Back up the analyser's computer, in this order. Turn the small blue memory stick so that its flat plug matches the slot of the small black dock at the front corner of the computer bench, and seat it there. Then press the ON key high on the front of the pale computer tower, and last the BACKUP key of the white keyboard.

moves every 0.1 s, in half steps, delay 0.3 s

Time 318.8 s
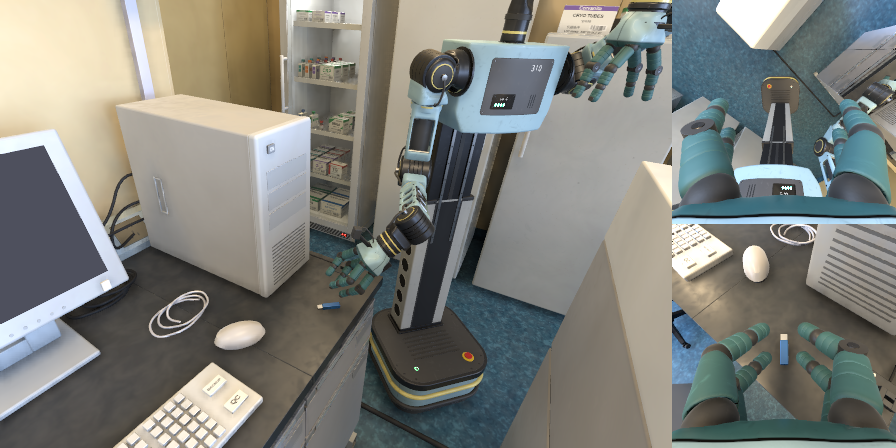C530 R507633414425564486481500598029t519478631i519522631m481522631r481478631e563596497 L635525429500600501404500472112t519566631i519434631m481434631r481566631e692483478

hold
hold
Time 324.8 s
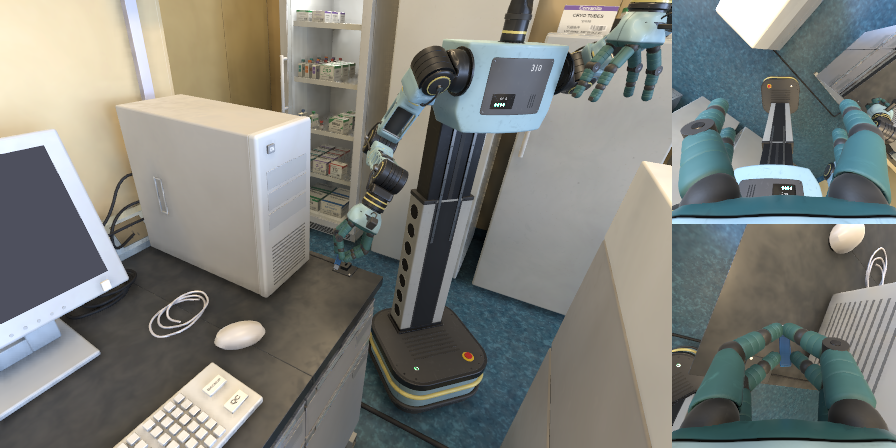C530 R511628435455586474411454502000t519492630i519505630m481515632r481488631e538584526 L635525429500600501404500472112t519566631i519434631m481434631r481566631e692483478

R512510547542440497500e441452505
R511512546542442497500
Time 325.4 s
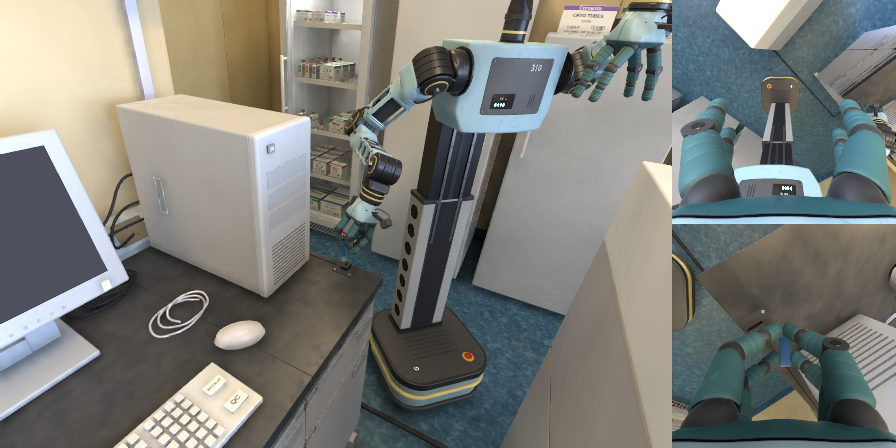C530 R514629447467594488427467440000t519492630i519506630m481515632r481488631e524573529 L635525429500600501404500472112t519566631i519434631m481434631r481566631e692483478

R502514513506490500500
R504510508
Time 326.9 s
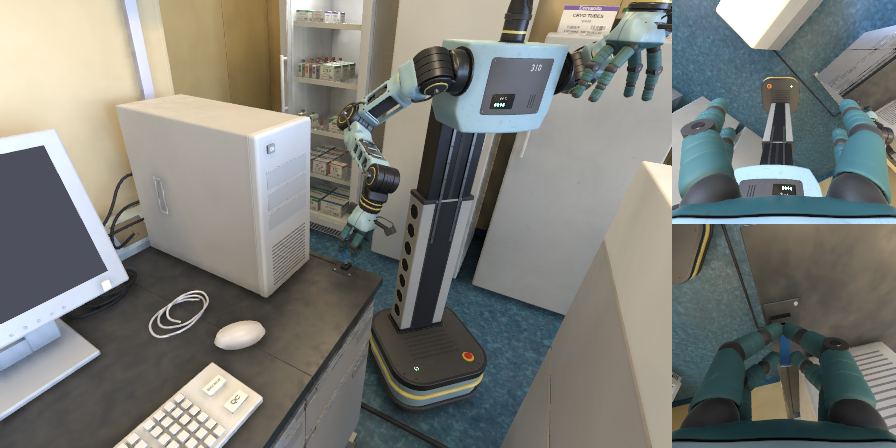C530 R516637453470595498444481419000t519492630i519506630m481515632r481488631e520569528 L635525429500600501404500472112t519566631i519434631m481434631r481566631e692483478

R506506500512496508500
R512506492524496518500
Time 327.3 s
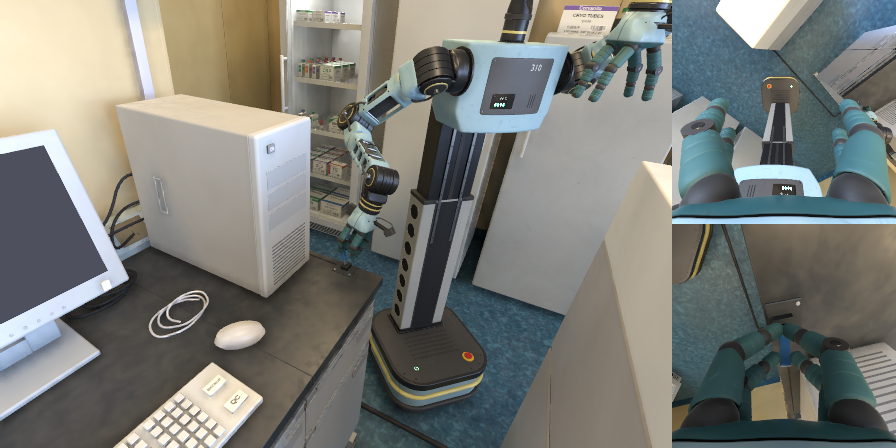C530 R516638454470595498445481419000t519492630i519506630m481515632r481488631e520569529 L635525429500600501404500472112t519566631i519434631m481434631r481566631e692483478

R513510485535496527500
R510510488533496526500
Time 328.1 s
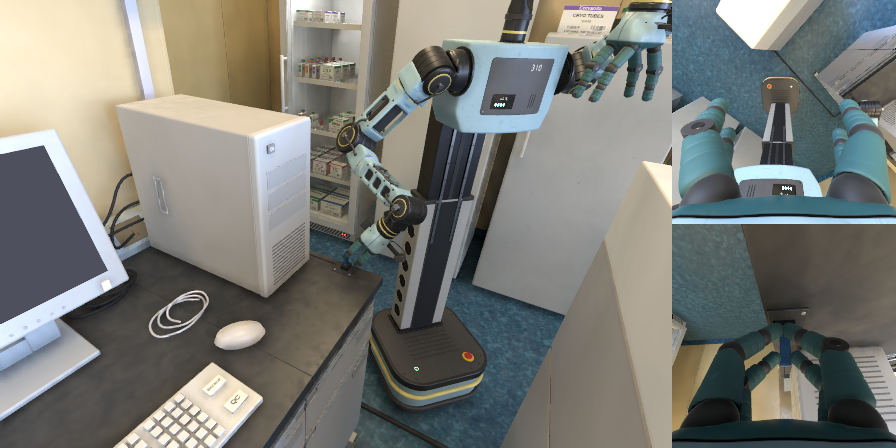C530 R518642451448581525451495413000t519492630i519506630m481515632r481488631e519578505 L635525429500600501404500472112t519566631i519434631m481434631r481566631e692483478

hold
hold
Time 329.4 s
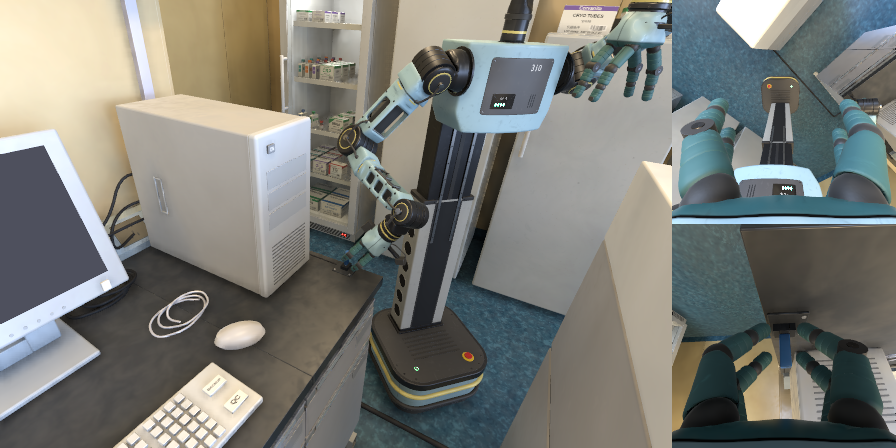C530 R519643450446580527451496413027t519478631i519522631m481522631r481478631e520579504 L635525429500600501404500472112t519566631i519434631m481434631r481566631e692483478

R502434473467498517500
R494418464455496522500t500505500i500495500m500496500r500504500
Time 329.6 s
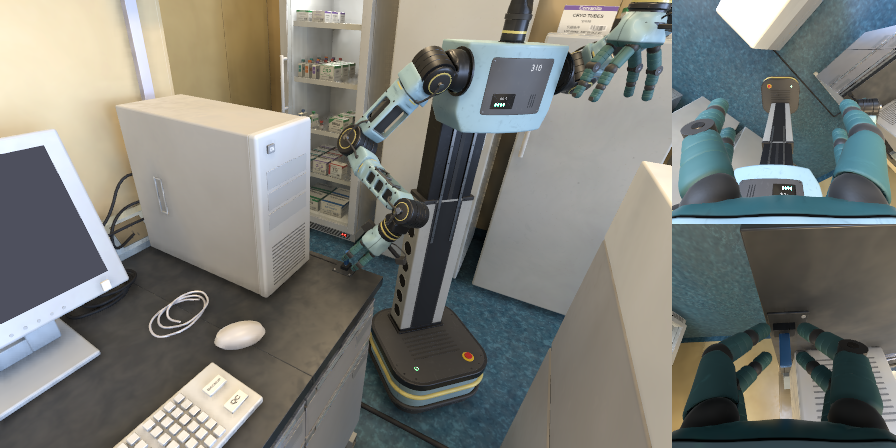C530 R519642450446580526451495413027t519478631i519522631m481522631r481478631e520579504 L635525429500600501404500472112t519566631i519434631m481434631r481566631e692483478

R485408456448496527500t500505500i500495500m500496500r500504500
R477402449444496529500t500505500i500495500m500496500r500504500
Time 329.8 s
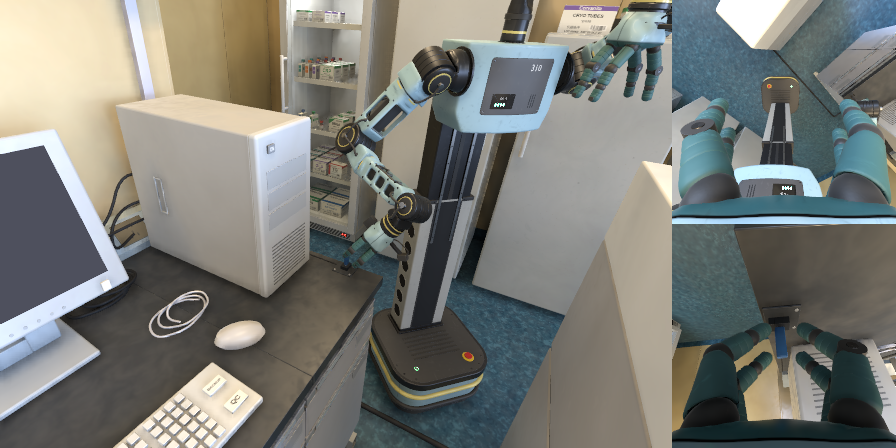C530 R519638448443580520452488413023t519481631i519520631m481520631r481479631e519578504 L635525429500600501404500472112t519566631i519434631m481434631r481566631e692483478

R472400447441496529500t500505500i500495500m500496500r500504500
R467398446440496530500t500505500i500495500m500496500r500504500
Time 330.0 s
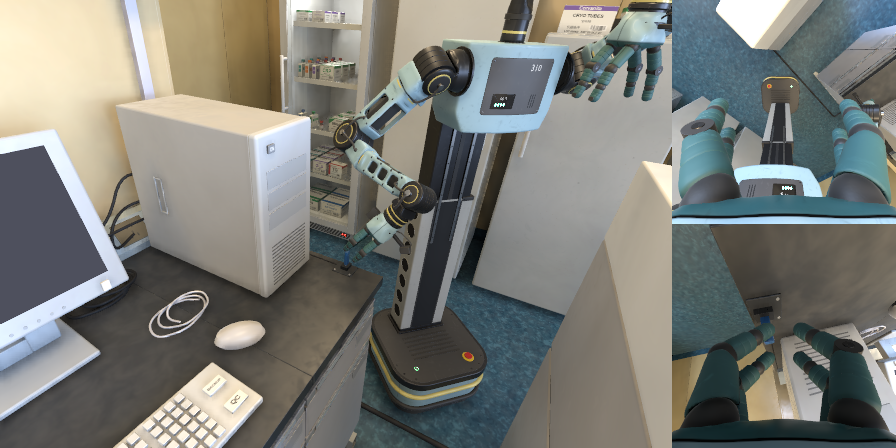C530 R519631445438578509454473415017t519484631i519517631m481518631r481482631e517576506 L635525429500600501404500472112t519566631i519434631m481434631r481566631e692483478

R462398446440496530500t500505500i500495500m500496500r500504500e472466505
R456398447439496532500t500505500i500495500m500496500r500504500e473466504
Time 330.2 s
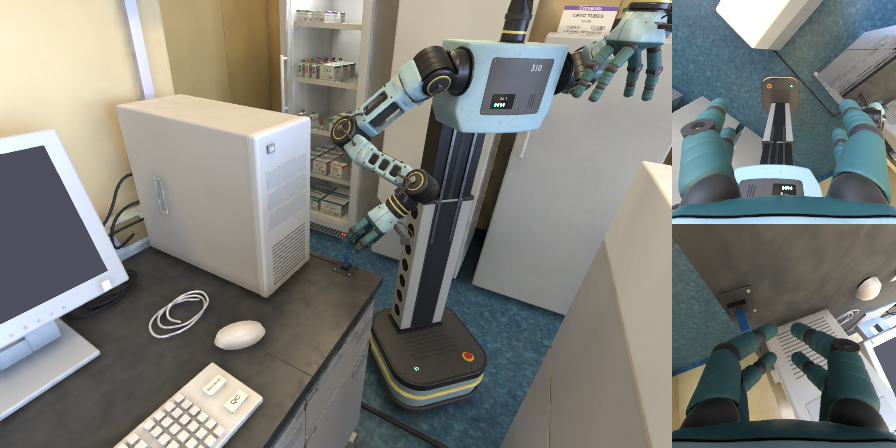C530 R516622440432573495458456421011t519487631i519514631m481516631r481484631e515574507 L635525429500600501404500472112t519566631i519434631m481434631r481566631e692483478

R453398447439496532500t500505500i500495500m500496500r500504500e475466505
R447396448440496530500i500495500m500496500r500504500e479468509
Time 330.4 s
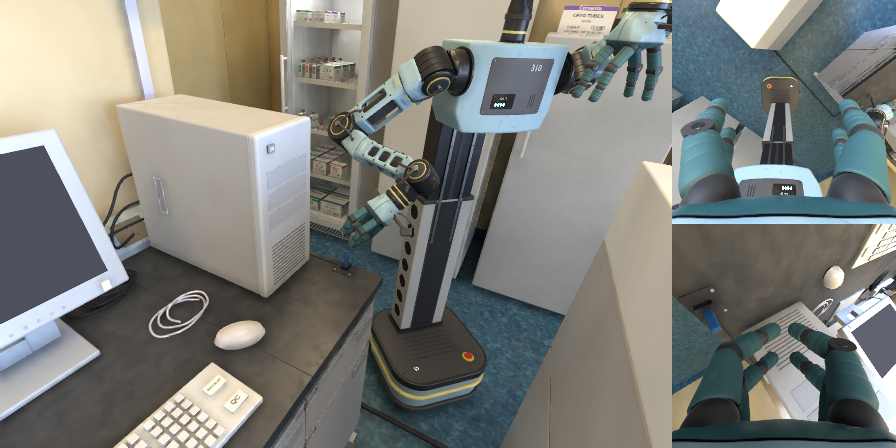C530 R513614435426565482463439430005t519490631i519511631m481514631r481486631e513571508 L635525429500600501404500472112t519566631i519434631m481434631r481566631e692483478

R445392451440496530500m500496500r500504500e482470509
R439390454440496530500m500496500r500504500e484472513
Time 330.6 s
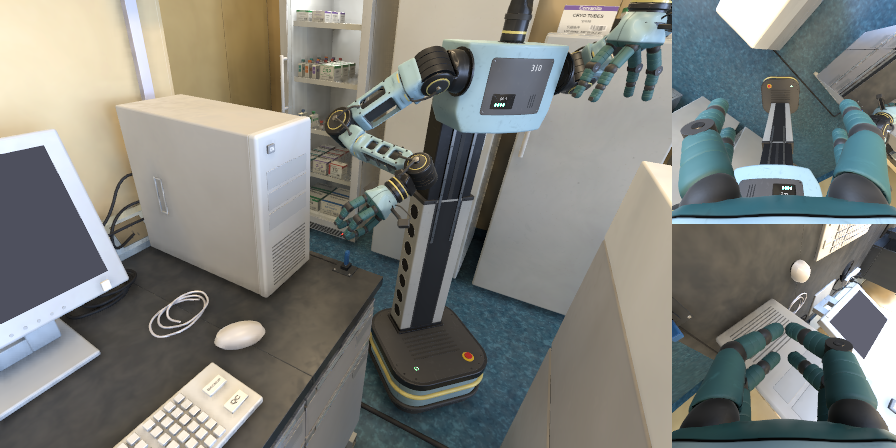C530 R509605429421554471470425442000t519493631i519509631m481511631r481488631e510568509 L635525429500600501404500472112t519566631i519434631m481434631r481566631e692483478

R434388457442496532500m500496500r500504500e486474514
R432390466446496530500t500504498i500494497m500497499r500503499e490478518
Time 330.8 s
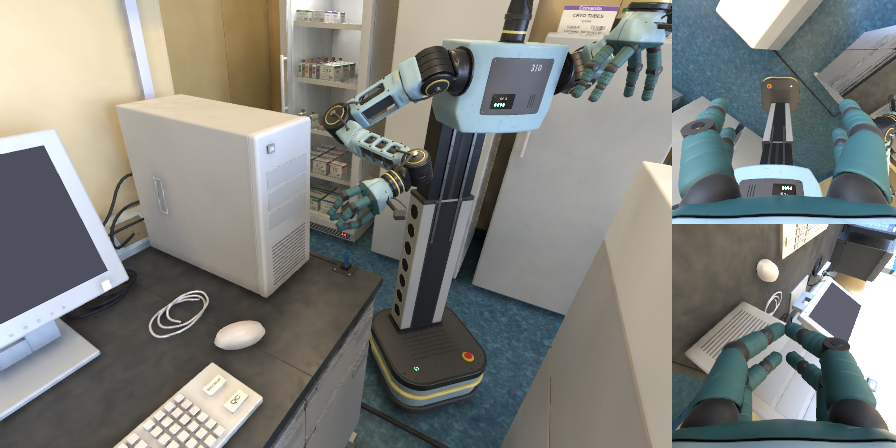C530 R504596424418542462477413456000t519494632i519508632m481509631r481491631e509566509 L635525429500600501404500472112t519566631i519434631m481434631r481566631e692483478

R434398476454496526500t500506498i500492497m500496498r500504498e498488521
R437408488465496520500e511504533
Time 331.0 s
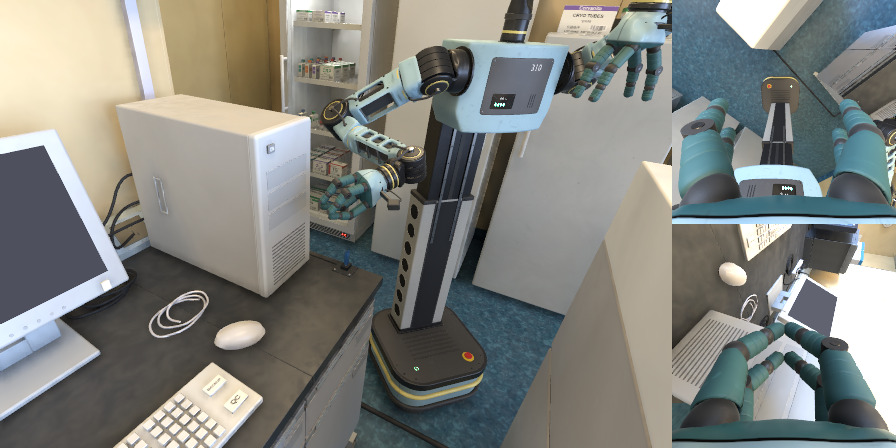C530 R499586420415527455485405472000t519494632i519507632m481507631r481493631e507563510 L635525429500600501404500472112t519566631i519434631m481434631r481566631e692483478

R439418501478498513500t500505498i500492497m500496498e524522539
R444428513e535530543
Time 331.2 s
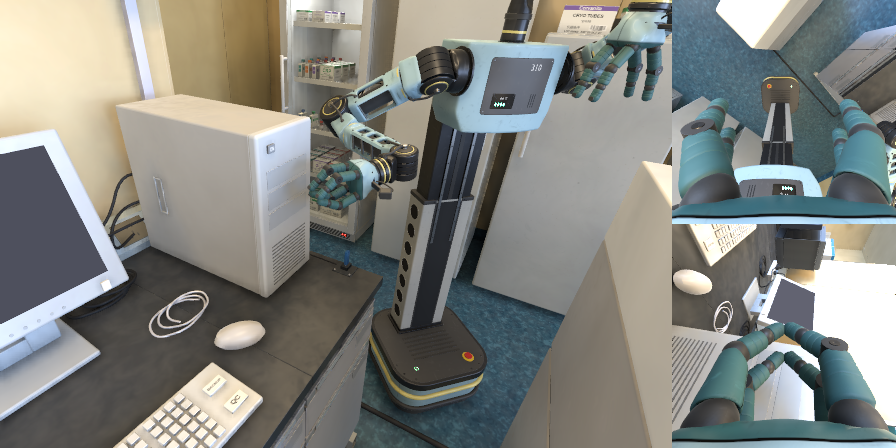C530 R493577417414513451493401487000t519494632i519507632m481507631r481493631e506561511 L635525429500600501404500472112t519566631i519434631m481434631r481566631e692483478

R451438524495500503500t500504498i500493497e536530541
R460454526e534524537
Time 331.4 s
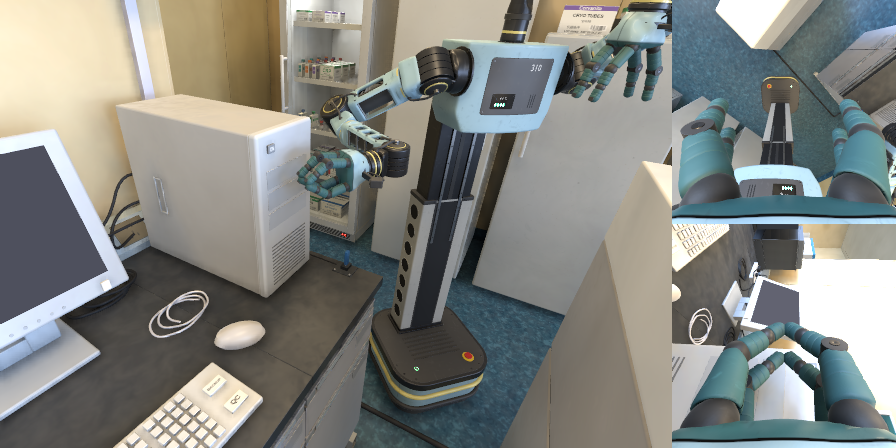C530 R487569415414504449498400496000t519495632i519507632m481506631r481493631e507561514 L635525429500600501404500472112t519566631i519434631m481434631r481566631e692483478

R466474524e528520529
R473488519t500503498e524516521
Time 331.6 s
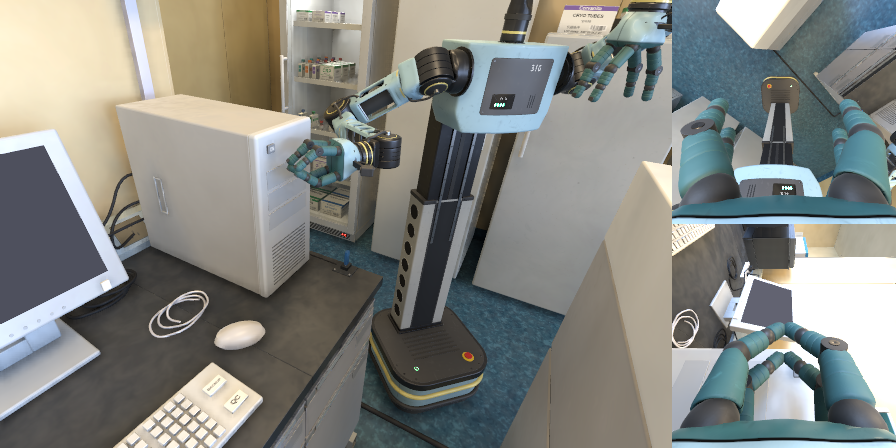C530 R483563416414501449499400499000t519495632i519507632m481506631r481493631e509563517 L635525429500600501404500472112t519566631i519434631m481434631r481566631e692483478

R479496516e521516515
R484500513i500494497e517512511
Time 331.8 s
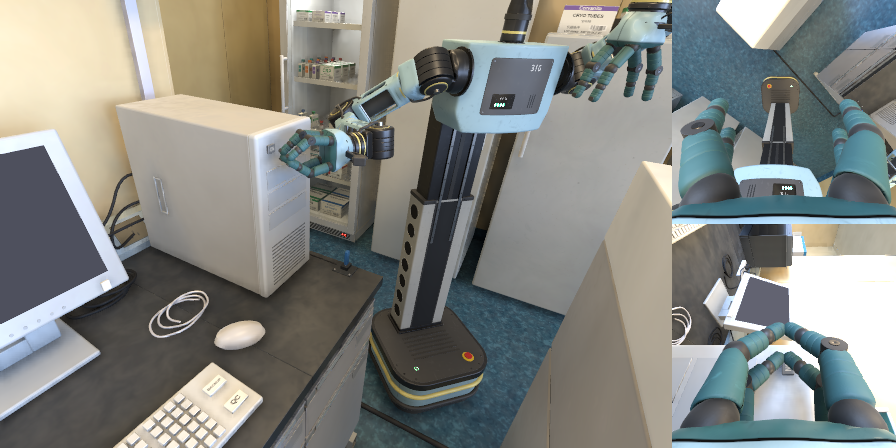C530 R479559418414501449499400499000t519495632i519507632m481506631r481493631e512566521 L635525429500600501404500472112t519566631i519434631m481434631r481566631e692483478

R488498511e511508509
R492498509
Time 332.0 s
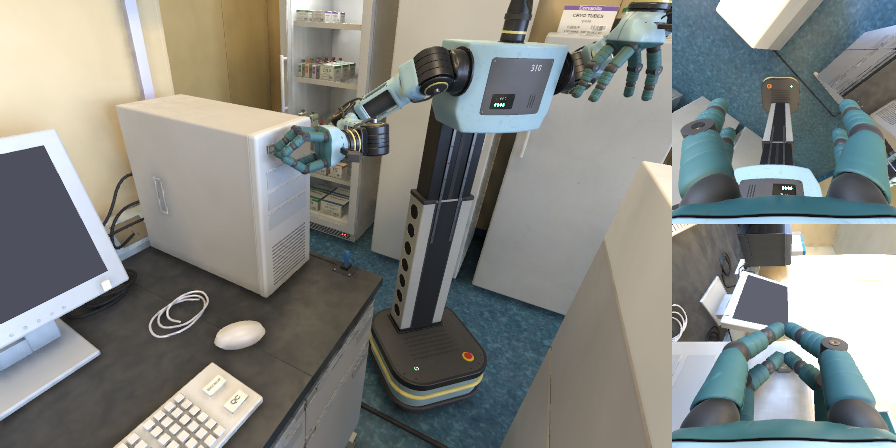C530 R477559419414501449499400499000t519494632i519507632m481506631r481493631e515567523 L635525429500600501404500472112t519566631i519434631m481434631r481566631e692483478

Rt500503498
Ri500495497
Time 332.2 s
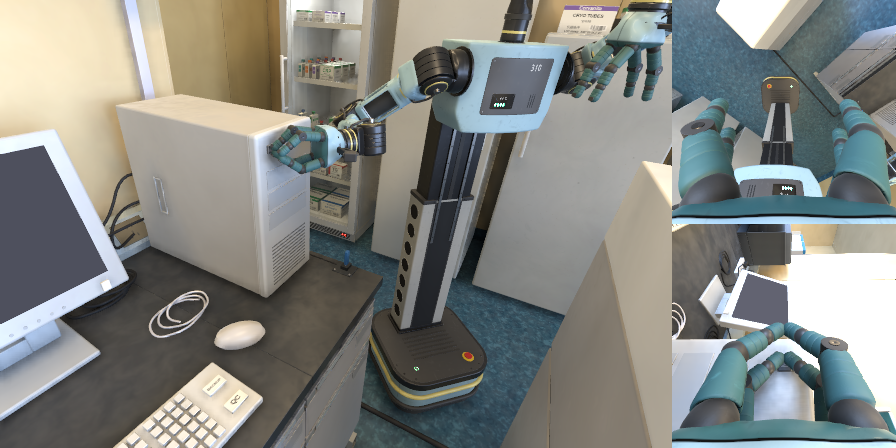C530 R475559420414501449499400499000t519494631i519506632m481506631r481493631e516568524 L635525429500600501404500472112t519566631i519434631m481434631r481566631e692483478

hold
L500498506
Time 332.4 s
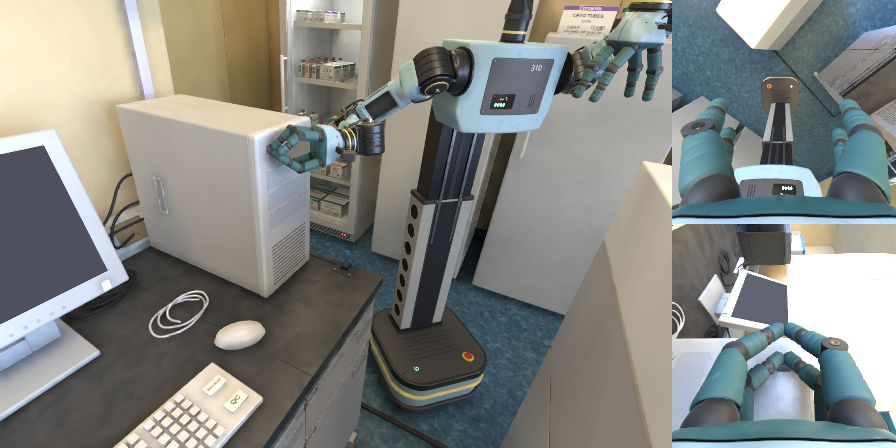C530 R475559421414501449500400499000t519494631i519506632m481506630r481493631e517569525 L635525429500600501404500472112t519566631i519434631m481434631r481566631e692483478

Rt500503499
R500498503
R512500495
R524502484498500499500t500502499i500496498
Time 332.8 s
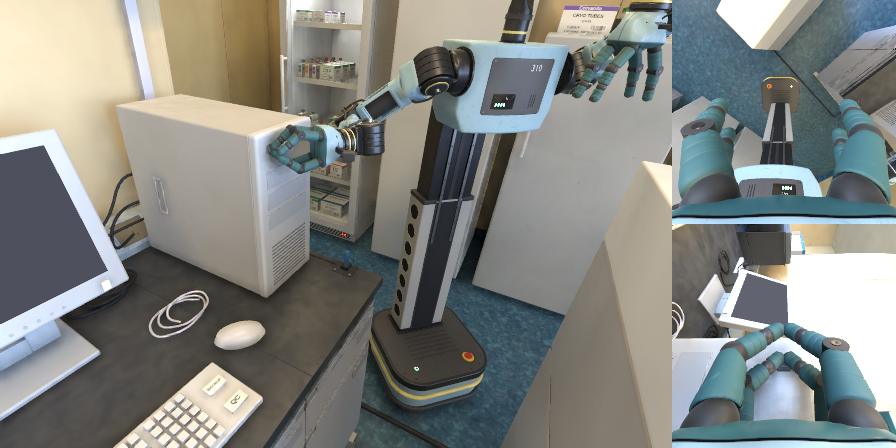C530 R475559421414500449500400500000t519494631i519506631m481506630r481493631e517569525 L635525429500600501404500472112t519566631i519434631m481434631r481566631e692483478

R529504475494500492500
R527504468486500483500
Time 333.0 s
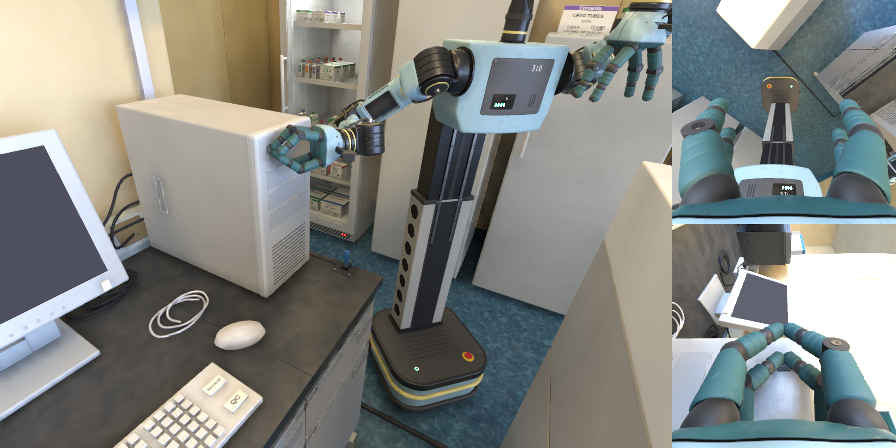C530 R475559420414500449500400500000t519494631i519506631m481506630r481493631e517569525 L635525429500600501404500472112t519566631i519434631m481434631r481566631e692483478

R524508460476500469500e503528447
R517514452468500457500e506532440
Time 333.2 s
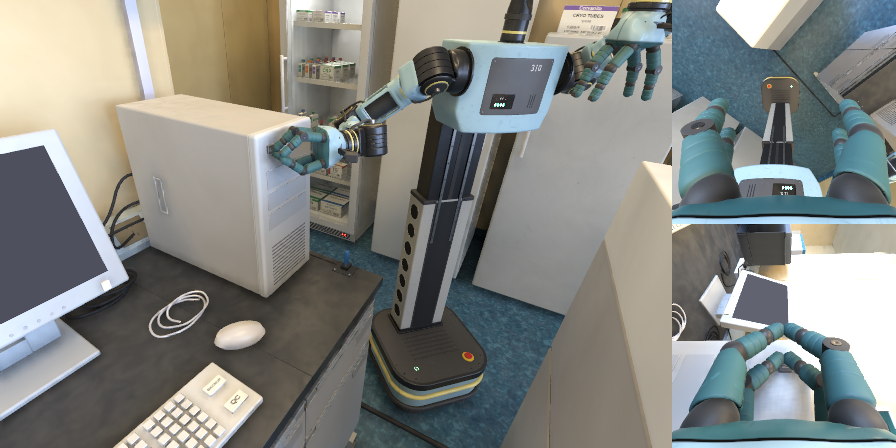C530 R477559419414501449499400500000t519494631i519506631m481506630r481493631e517570523 L634525429500600500404500472112t519566631i519434631m481434631r481566631e692483478

R510518448462500449500e513534435
R501520446462502446500e517534436
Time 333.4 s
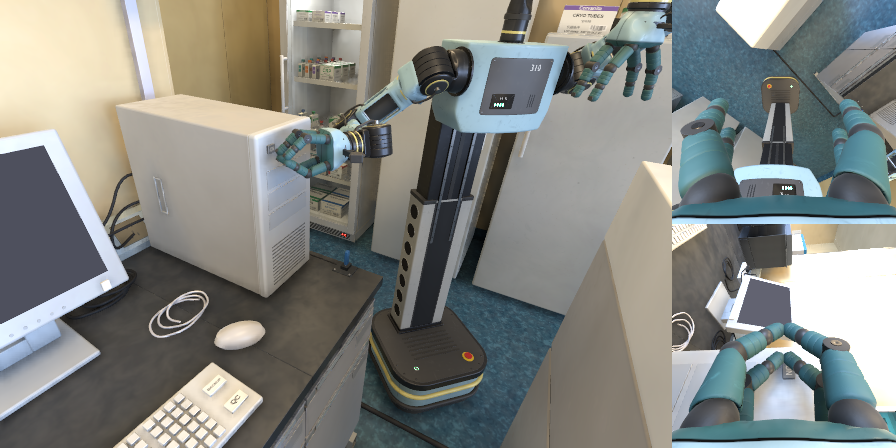C530 R478559417414502449495400503000t519494631i519506631m481506630r481493631e517572520 L634525429500600500404500472112t519566631i519434631m481434631r481566631e692483478

R493524447460500445500e521530439
R487528444460500445500m500497498e522528443
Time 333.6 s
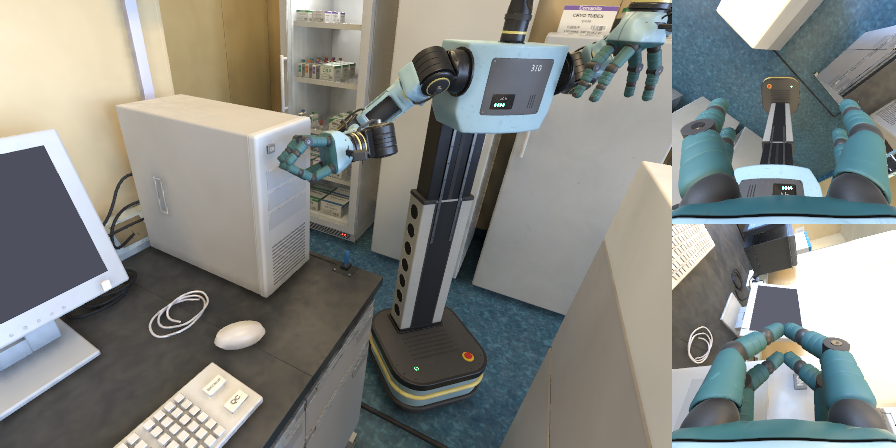C530 R480561411415510448480403514000t519494631i519506631m481506630r481493631e517574515 L635525429500600501404500472112t519566631i519434631m481434631r481566631e692483478

R480534443460500445500e524524444
R474536438460500445500e524520444
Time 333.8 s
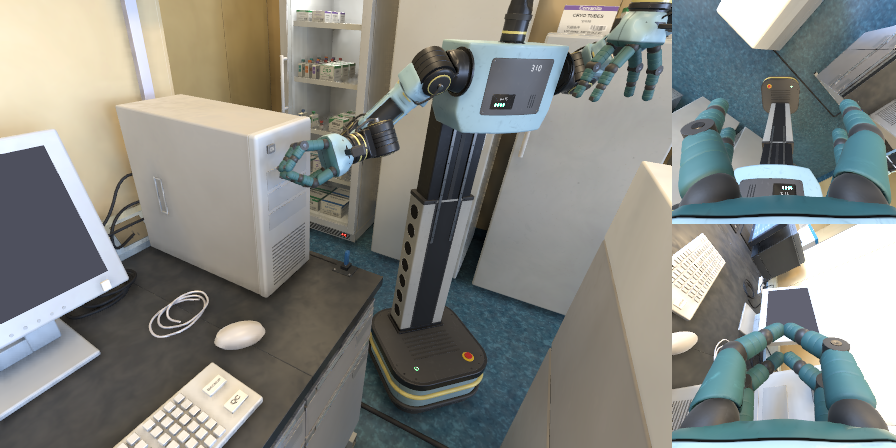C530 R480564406417517448465410526000t519494631i519506631m481506630r481493631e519577509 L635525429500600501404500472112t519566631i519434631m481434631r481566631e692483478

R466542435460500445500m500497499e522516443
R462550431457500445500e521512442
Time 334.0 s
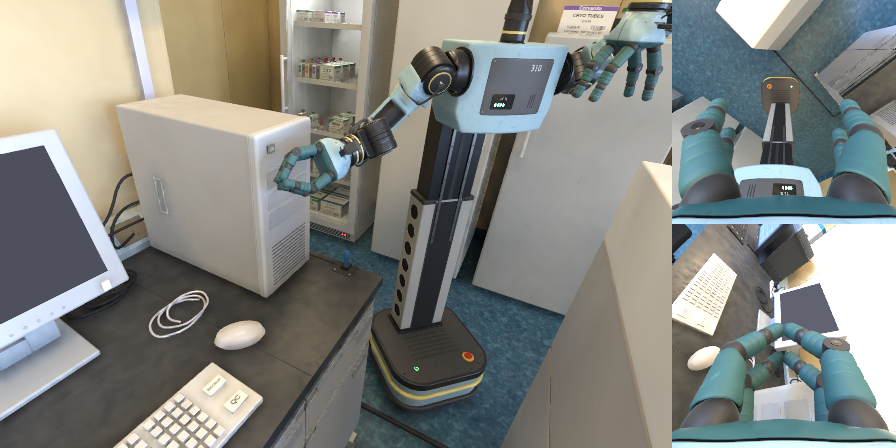C530 R479566401420524445451420536000t519494631i519506631m481506630r481493631e521580504 L635525429500600500404500472112t519566631i519434631m481434631r481566631e692483478

R453558426457500445500
R445566419459500447500
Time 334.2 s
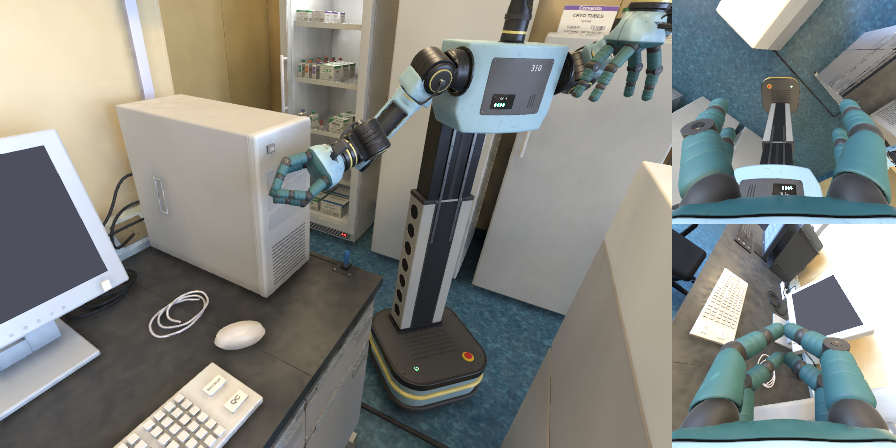C530 R476570395424531442439434545000t519494631i519506631m481506630r481493630e523582499 L635525429500600500404500472112t519566631i519434631m481434631r481566631e692483478

R439572414463500451500
R436578412467500456500t500502499
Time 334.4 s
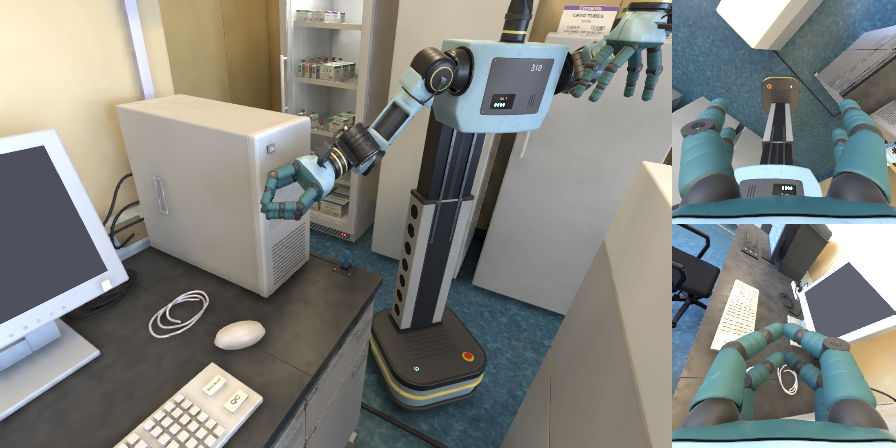C530 R473575389429535439430451552000t519494631i519506631m481507630r481493630e525583494 L635525429500600500404500472112t519566631i519434631m481434631r481566631e692483478

R438576413471500463500
R441574418476500469500
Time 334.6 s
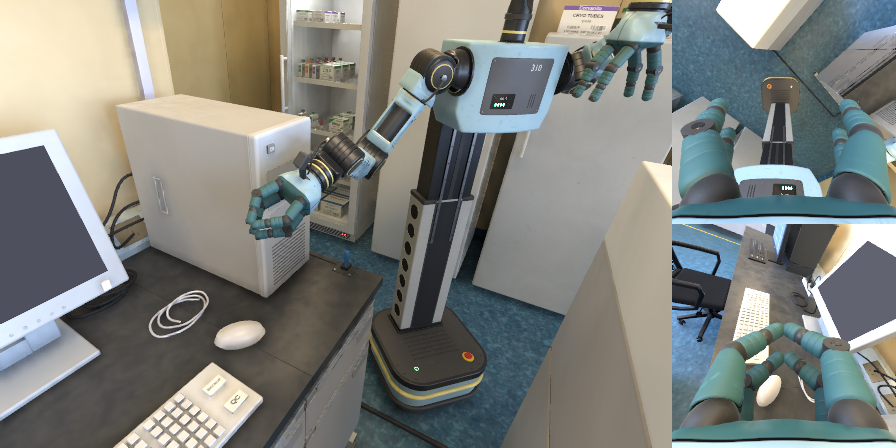C530 R468581381435539435424469557000t519494631i519506631m481507630r481493630e526583488 L635525429500600500404500472112t519566631i519434631m481434631r481566631e692483478

R449562430484500481500i500497499
R456550444491500489500i500497499
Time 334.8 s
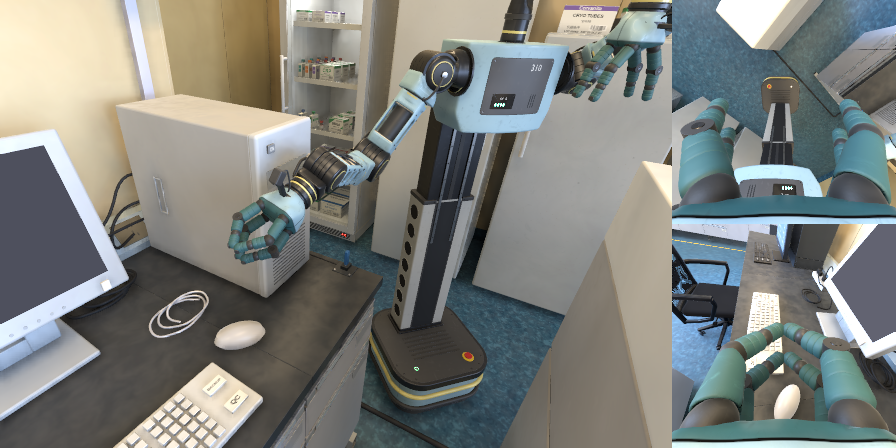C530 R463586375439540432421481559000t519493631i519506631m481507630r481493630e526582481 L635525429500600500404500472112t519566631i519434631m481434631r481566631e692483478

R468536460i500497498
R478526473
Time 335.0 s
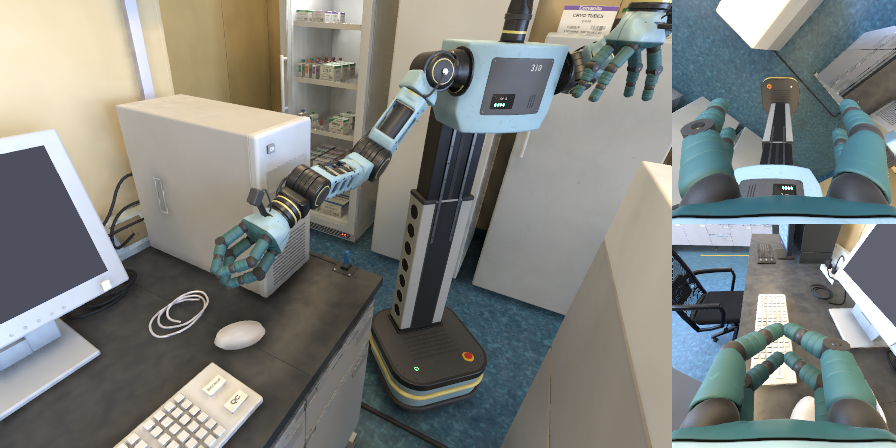C530 R457594365444541428420496560000t519493631i519506631m481507630r481493630e526579473 L635525429500600500404500472112t519566631i519434631m481434631r481566631e692483478

R489516488
R494506498
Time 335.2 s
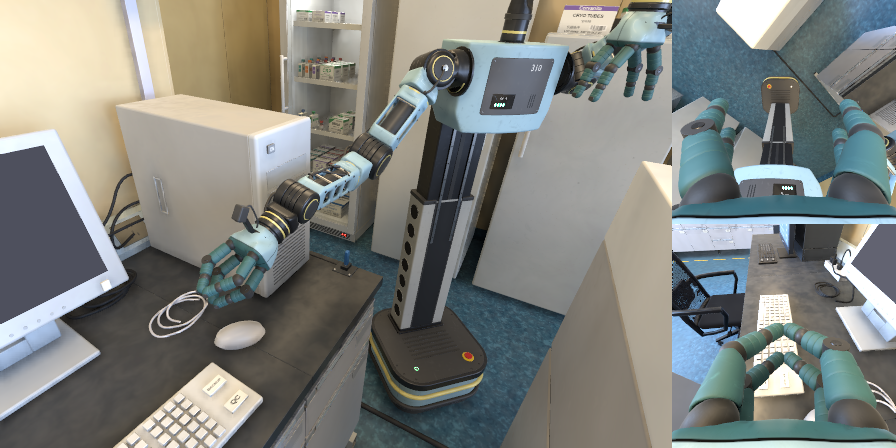C530 R453599359445541427420500560000t519493631i519507631m481507630r481493630e525574466 L635525429500600500404500472112t519566631i519434631m481434631r481566631e692483478

hold
hold
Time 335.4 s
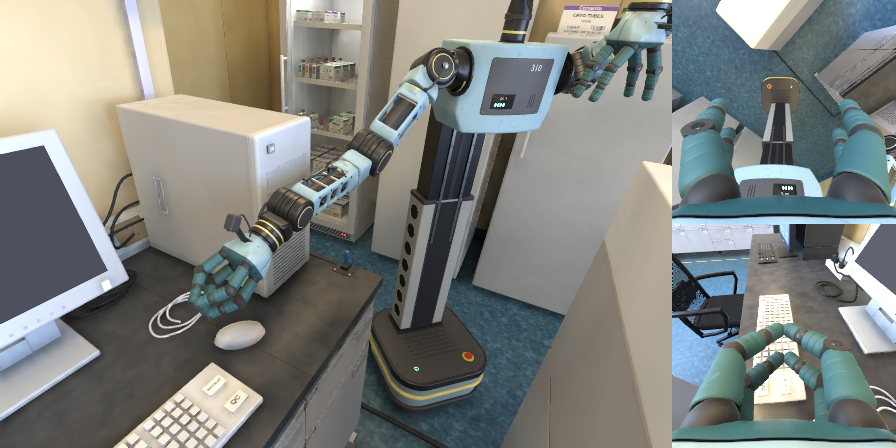C530 R452601357445541427420500560000t519494631i519507630m481507630r481493630e524570461 L635525429500600500404500472112t519566631i519434631m481434631r481566631e692483478

hold
hold
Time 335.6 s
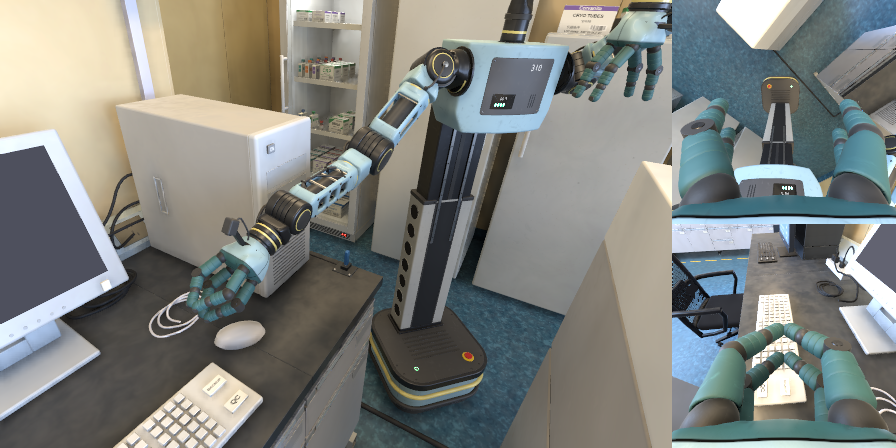C530 R451602356445541427420500560000t519494631i519507630m481507630r481493630e524568460 L635525429500600501404500472112t519566631i519434631m481434631r481566631e692483478

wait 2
R503496505
R505496507
Rm500496499
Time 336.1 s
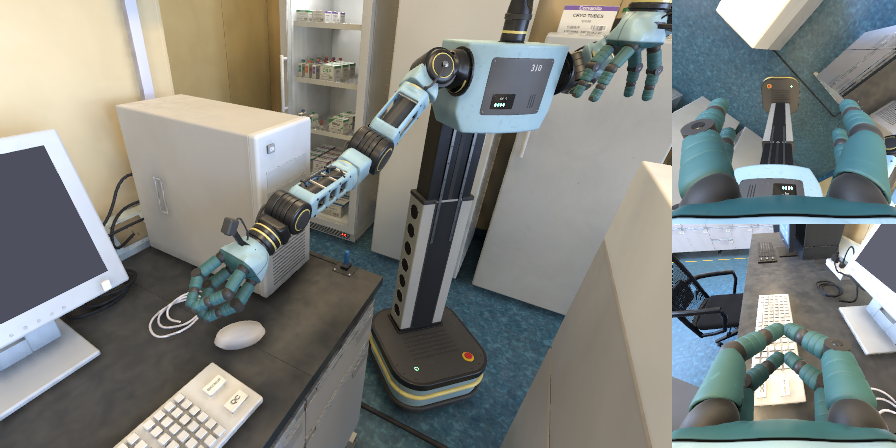C530 R451602356445541427420500560000t519494631i519507630m481507630r481493630e524568460 L635525429500600501404500472112t519566631i519434631m481434631r481566631e692483478

hold
hold
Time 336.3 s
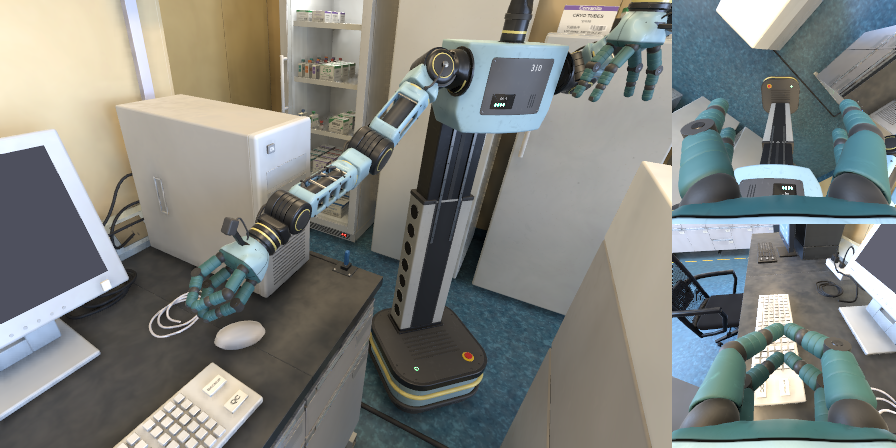C530 R451602356445541427420500560000t519494631i519507630m481507630r481493630e524568460 L635525429500600501404500472112t519566631i519434631m481434631r481566631e692483478

hold
R503504503e497502497 L502506504e497510497
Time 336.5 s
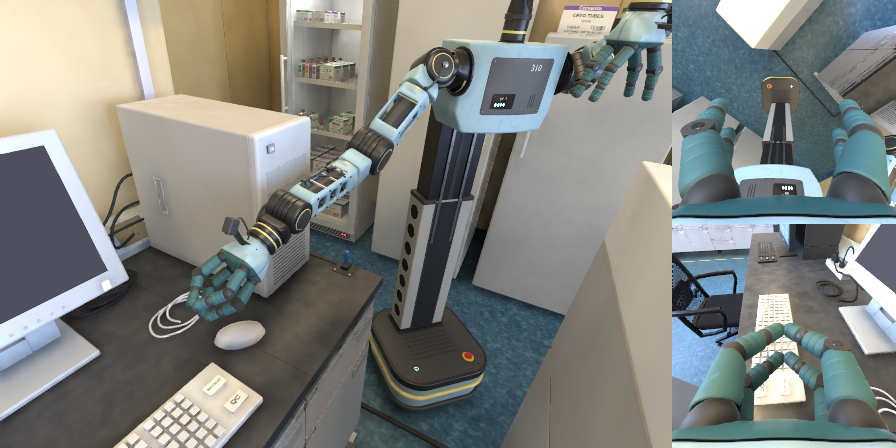C530 R451602357445541427420500560000t519494631i519507630m481506631r481493630e524569460 L635525429500600501404500472112t519566631i519434631m481434631r481566631e692483478

R503516503e497516497 L502520504e497522497
R502532504e498532496 L502536504e496538499
R502548504e500542494 L503550503e497550497
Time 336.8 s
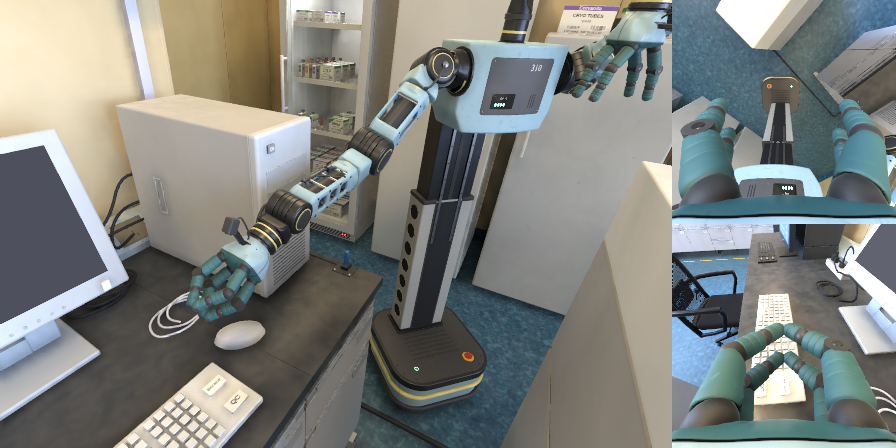C530 R451602357445541427420500560000t519494631i519507630m481506631r481493630e524569460 L635525429500600501404500472112t519566631i519434631m481434631r481566631e692483478

R503558503e501546493 L502560501e498556496
R503558503e501546493 L502560501e500556497
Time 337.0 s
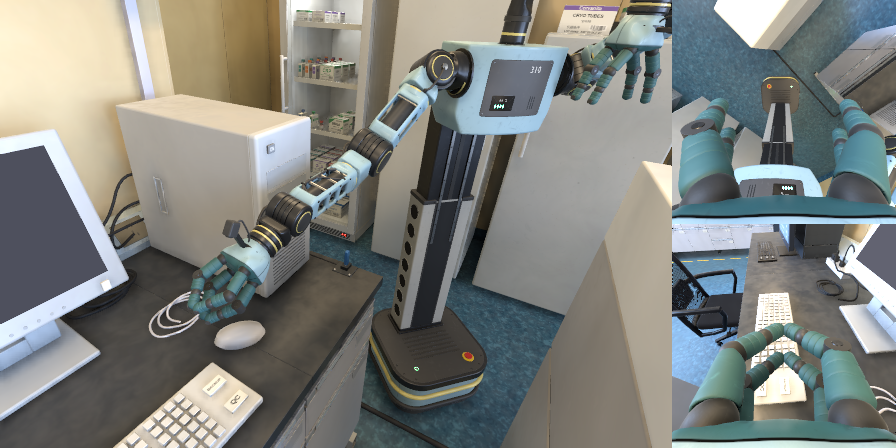C530 R451604357445541427420500560000t519494631i519507630m481506631r481493630e524570460 L635527429500600501404500472112t519566631i519434631m481434631r481566631e692484478

R502554504e501546493 L502556504e498554499
R502550504e501546496 L502550504e498552499
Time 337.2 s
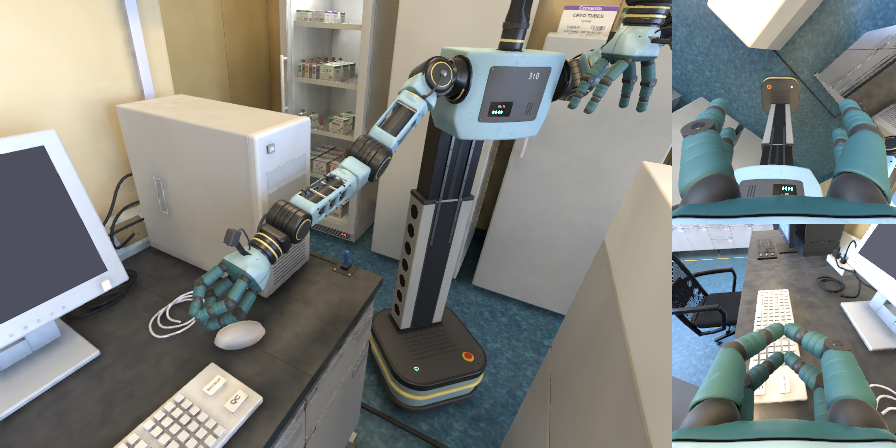C530 R451608357445541427420500560000t519494631i519507630m481506631r481493630e524573460 L635531429500600501404500472112t519566631i519434631m481434631r481566631e692488478

R502546504e501546496 L502548504e497552497
R502542504e500546497 L502546504e496550499
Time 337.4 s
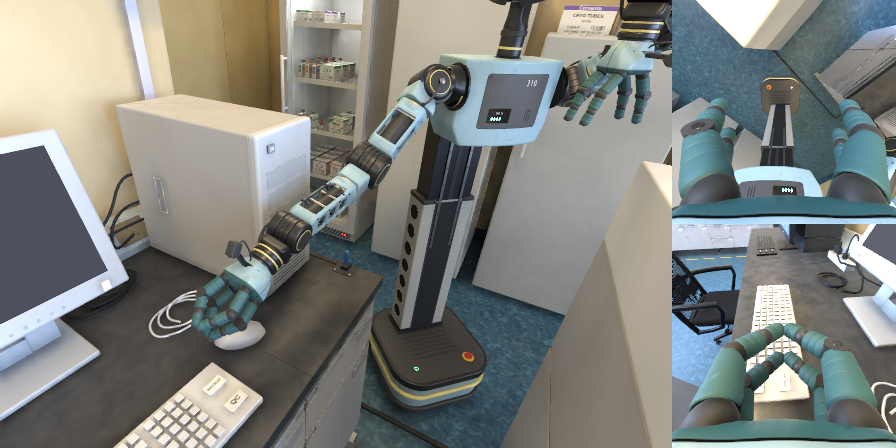C530 R451614357445541427420500560000t519494631i519507630m481506631r481493630e524578460 L635537429500600501404500472112t519566631i519434631m481434631r481566631e693493478

R502544504e501546496 L502548504e496550499
R502544504e500546497 L502546504e496550499
